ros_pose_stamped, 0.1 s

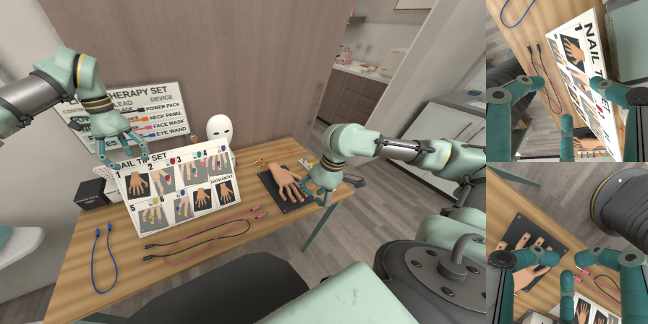R 311 -398 1022, 0 0 -100, -17 98 0, 21, tips 0 -19 133, 16 10 133, -16 9 133. L 593 136 1159, -12 -2 -99, 98 18 -12, 66, tips 0 41 147, 35 -20 147, -35 -20 147. Base. Head -23 42. Camera 104 -35 1490, 68 -29 -67, -40 -92 0
right_pose: {position: {x: 0.3110, y: -0.3983, z: 1.0216}, orientation: {x: 0.087, y: -0.996, z: -0.001, w: 0.002}}
right_gripper: {position: 0.0212}
right_thumb: {thumb_x: 0.0000, thumb_y: -0.0186, thumb_z: 0.1325}
right_index: {index_x: 0.0163, index_y: 0.0096, index_z: 0.1326}
right_middle: {middle_x: -0.0159, middle_y: 0.0091, middle_z: 0.1328}
left_pose: {position: {x: 0.5926, y: 0.1362, z: 1.1594}, orientation: {x: -0.638, y: -0.767, z: 0.046, w: 0.039}}
left_gripper: {position: 0.0658}
left_thumb: {thumb_x: 0.0000, thumb_y: 0.0413, thumb_z: 0.1466}
left_index: {index_x: 0.0354, index_y: -0.0202, index_z: 0.1469}
left_middle: {middle_x: -0.0353, middle_y: -0.0202, middle_z: 0.1469}
base: {forward: 0.0000, left: 0.0000, turn_left: 0.000}
head: {pan: -0.410, tilt: 0.735}

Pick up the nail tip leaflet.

right_pose: {position: {x: 0.3110, y: -0.3987, z: 1.0213}, orientation: {x: 0.087, y: -0.996, z: -0.001, w: 0.002}}
right_gripper: {position: 0.0215}
right_thumb: {thumb_x: 0.0000, thumb_y: -0.0186, thumb_z: 0.1326}
right_index: {index_x: 0.0161, index_y: 0.0101, index_z: 0.1326}
right_middle: {middle_x: -0.0166, middle_y: 0.0094, middle_z: 0.1328}
left_pose: {position: {x: 0.5927, y: 0.1356, z: 1.1594}, orientation: {x: -0.639, y: -0.767, z: 0.045, w: 0.039}}
left_gripper: {position: 0.0664}
left_thumb: {thumb_x: 0.0000, thumb_y: 0.0417, thumb_z: 0.1465}
left_index: {index_x: 0.0357, index_y: -0.0203, index_z: 0.1470}
left_middle: {middle_x: -0.0357, middle_y: -0.0203, middle_z: 0.1470}
base: {forward: 0.0203, left: -0.0091, turn_left: -0.096}
